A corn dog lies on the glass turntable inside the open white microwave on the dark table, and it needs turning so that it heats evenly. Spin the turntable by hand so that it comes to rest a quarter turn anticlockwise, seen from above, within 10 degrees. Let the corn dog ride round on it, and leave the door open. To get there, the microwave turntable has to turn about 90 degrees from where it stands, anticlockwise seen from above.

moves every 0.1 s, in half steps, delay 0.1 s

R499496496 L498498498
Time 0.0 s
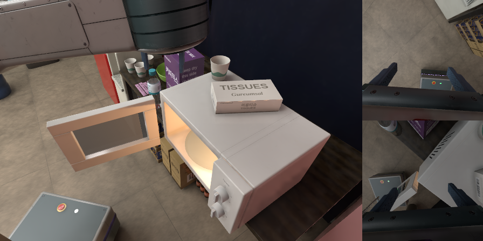C543 R482593412500600500597500478110e492520323 L312623525500600500597500478110e293602443

R499492496 L498492498
R499480496e500476504 L498480498e502480502
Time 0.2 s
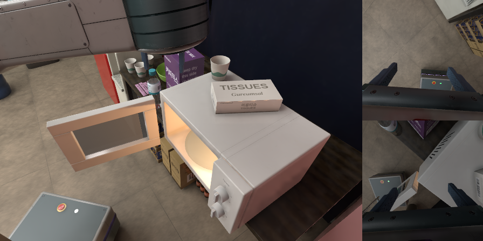C543 R482593412500600500597500478110e492520323 L312623524500600500597500478110e293602443

R499462496e500460502 L498462500e502462502
R497442496e500444502 L498444500e502446502
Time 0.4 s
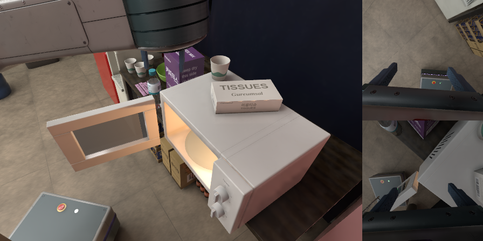C543 R482591412500600500597500478110e492519323 L312621524500600500597500478110e293601443

R497432494e498438502 L496434498e501440504
R497432494e498438502 L496434498e501440504
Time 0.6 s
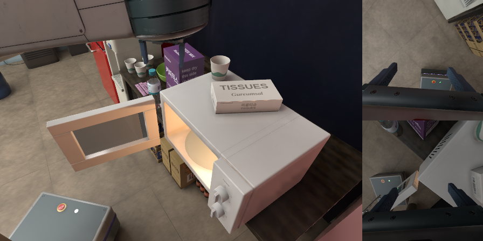C543 R482587412500600500597500478110e492516323 L312616525500600500597500478110e293597443

R499438496e500438502 L498438498e502442502
R499446496e500438504 L498446498e502444502
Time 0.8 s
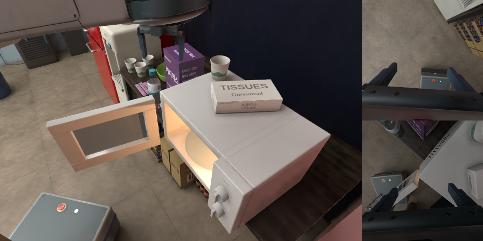C543 R482581411500600500597500478110e492511323 L312611525500600500597500478110e293592443

R499444496e500438504 L498446498e502444502
R499446496e500438504 L498448498e500444500
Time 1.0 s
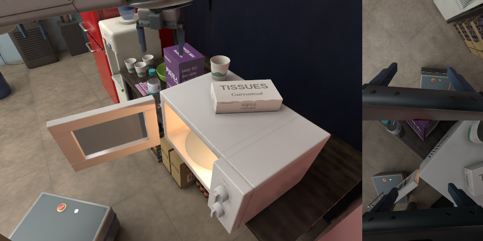C543 R482576412500600500597500478110e492504323 L312605525500600500597500478110e293585443

R497450496e500438504 L498452498e500446500
R497464496e499446506 L496464498e500456498
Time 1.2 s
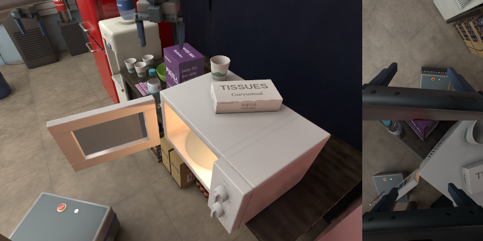C543 R482572412500600500597500478110e492502323 L312602525500600500597500478110e293583443

hold
hold
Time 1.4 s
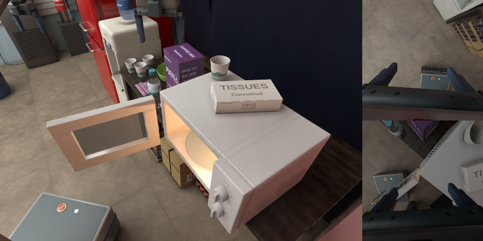C543 R482569412500600500597500478110e492497323 L312599524500600500597500478110e293579443

L498498500
hold
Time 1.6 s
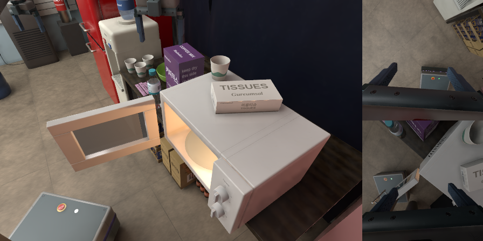C543 R482569412500600500597500478110e492496323 L312599524500600500597500478110e293578442

hold
hold
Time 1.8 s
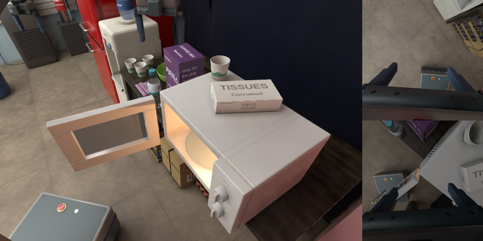C543 R482569412500600500597500478110e492496323 L312599525500600500597500478110e293578443

R492506487499504492500
R487518476498508484460
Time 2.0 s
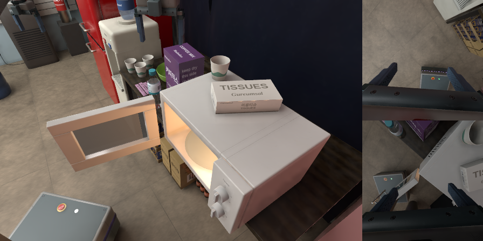C543 R482569412500600500597500478110e492496323 L312599525500600500597500478110e293578443

R478532463495514471460
R475540457496518465460
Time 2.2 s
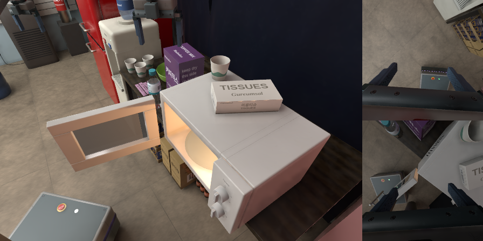C543 R481571410505600499597495475110e493498323 L312599525500600500597500478110e293578443

R474544446497520459500
R473544442499520460500
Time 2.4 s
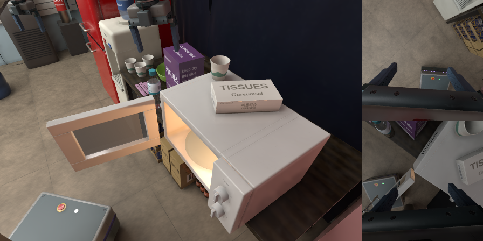C543 R479575407516599497594484470110e493502322 L312599524500600500597500478110e293578443

R474544436501520458500e502568486
R478544433503522458500e501532494
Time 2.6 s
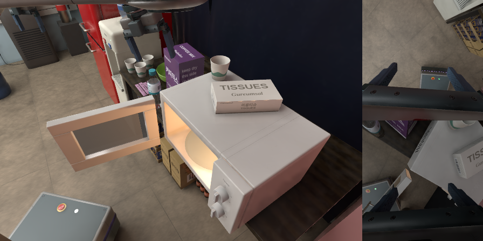C543 R477579402527596496590473465105e493507322 L312599525500600500597500478110e293578443

R481546427505522460460e500516498
R485544422507522461460e500514498
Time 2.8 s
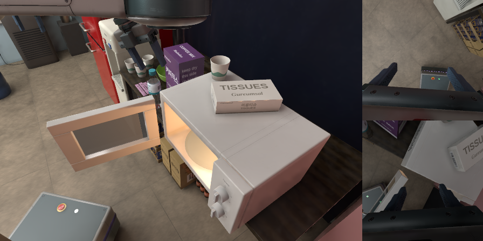C543 R475583397539592495583463459061e493512321 L312599524500600500597500478110e293578443

R486546416509520461460e501502504
R491548412513520461467e500510500
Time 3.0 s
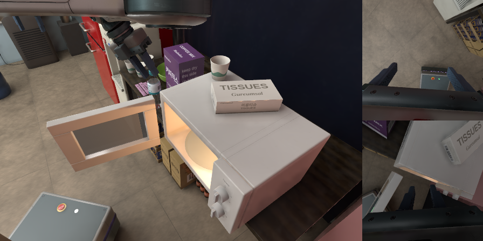C543 R473589389551586493574453451013e493513321 L312599525500600500597500478110e293578443

R497552413517518464500e501500508
R504554418520516468500e500514500
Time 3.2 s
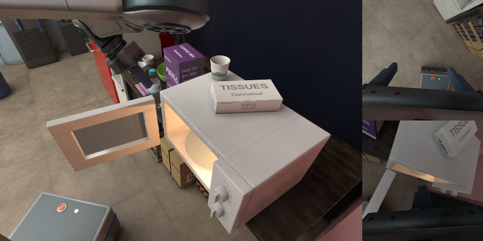C543 R473592383558581494567448447000e493513321 L312599525500600500597500478110e293578443

R509562427523514475500e501506504
R514570437531512480500e498512498
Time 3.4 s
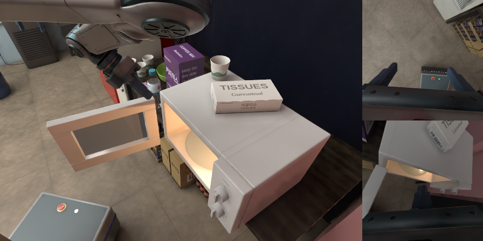C543 R473597376565576496559445441000e493514321 L312599524500600500597500478110e293578443

R518576450536510486500e494530469
R523582464541508493500e478562417
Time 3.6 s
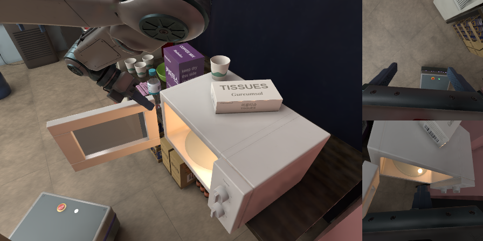C543 R475603371569572500554448434000e493514321 L312599524500600500597500478110e293578443

R525584477544506499500e462578380
R528584485546502504500e451582373
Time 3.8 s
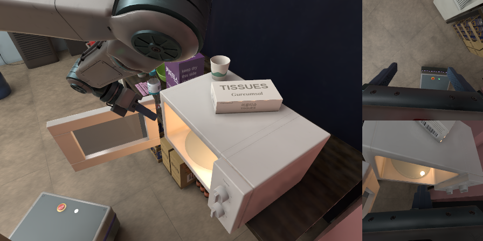C543 R477611369571570507552455427000e492519316 L312599525500600500597500478110e293578443

R529582494546500506500e444574380
R530580504546498506500e437574389
